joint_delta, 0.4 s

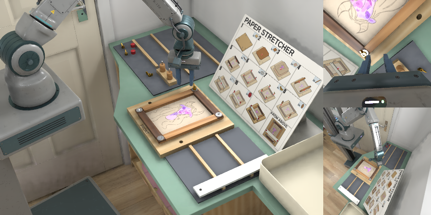R joints -2 50 -26 100 34 38 95, 562 -155 62, 0 0 -100, -66 75 0, 34. Torso joints 577. Base. Camera -226 -1227 1065, 41 65 -64, 81 -58 -7

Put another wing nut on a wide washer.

R497491497502496506500500
